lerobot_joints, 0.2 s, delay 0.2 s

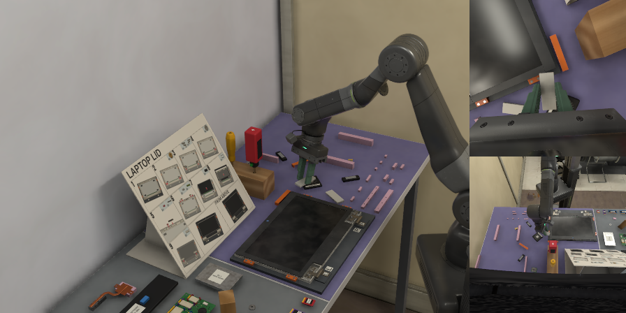R joints -58 40 81 17 56 -83, 348 448 63, -17 20 -97, 75 66 1, 25. Torso joints 428. Base. Camera -1283 527 1142, 85 7 -52, 4 -100 -7
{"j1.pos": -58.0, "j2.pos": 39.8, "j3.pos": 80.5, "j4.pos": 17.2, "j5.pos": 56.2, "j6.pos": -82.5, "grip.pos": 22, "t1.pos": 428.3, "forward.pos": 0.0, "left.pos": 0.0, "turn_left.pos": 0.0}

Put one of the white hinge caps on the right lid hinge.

{"j1.pos": -62.9, "j2.pos": 28.6, "j3.pos": 100.0, "j4.pos": 19.5, "j5.pos": 50.5, "j6.pos": -92.5, "grip.pos": 17, "t1.pos": 428.3, "forward.pos": 0.1, "left.pos": 0.1, "turn_left.pos": 0.0}
